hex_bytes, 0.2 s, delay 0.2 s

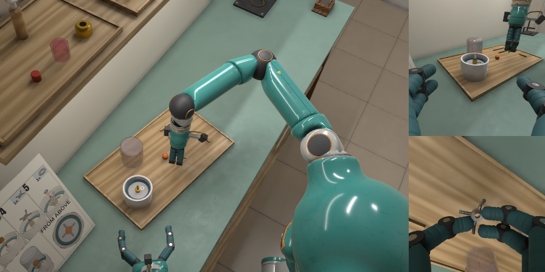R 25 1254 794, -1 100 -6, -12 -6 -99, 6, tips 0 -12 129, 12 13 131, -12 8 128. L -55 1204 507, -18 17 97, 98 -1 18, 108, tips 0 63 145, 12 -62 147, -12 -62 147. Base. Camera 1321, 7 82 57, 100 -9 0

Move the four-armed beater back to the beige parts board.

81A7C98DD800800800FFF800800800800800800800800800800800800800800800250800800800800800800800800800800800800
